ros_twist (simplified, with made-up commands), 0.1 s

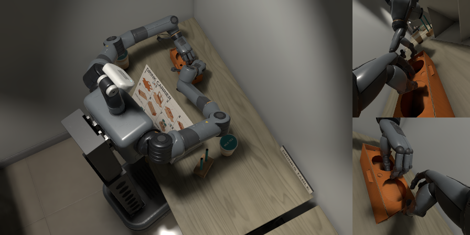R 571 121 75, 10 4 -99, 93 34 11, 17, tips 19 23 109, 26 69 109, 6 44 75, -13 40 67. L 581 220 64, -2 -38 -92, 7 92 -38, 16, tips 17 -29 124, 25 -64 125, 6 -59 121, -14 -63 121. Base. Camera -149 -685 1792, 24 35 -90, 77 -64 -4

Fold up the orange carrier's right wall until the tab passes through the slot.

right_twist: {linear: {x: 0.003, y: 0.000, z: 0.030}, angular: {x: 0.00, y: 0.00, z: 0.00}}
right_gripper: {position: 0.018}
right_thumb: {thumb_x: -0.012, thumb_y: -0.007, thumb_z: -0.006}
right_index: {index_x: 0.000, index_y: 0.000, index_z: 0.000}
right_middle: {middle_x: 0.000, middle_y: 0.000, middle_z: 0.000}
right_ring: {ring_x: 0.000, ring_y: 0.000, ring_z: 0.000}
left_twist: {linear: {x: 0.000, y: 0.000, z: 0.000}, angular: {x: 0.00, y: 0.00, z: 0.00}}
left_gripper: {position: 0.000}
left_thumb: {thumb_x: 0.000, thumb_y: 0.000, thumb_z: 0.000}
left_index: {index_x: 0.000, index_y: 0.000, index_z: 0.000}
left_middle: {middle_x: 0.000, middle_y: 0.000, middle_z: 0.000}
left_ring: {ring_x: 0.000, ring_y: 0.000, ring_z: 0.000}
cmd_vel: {linear: {x: 0.000, y: 0.000}, angular: {z: 0.00}}
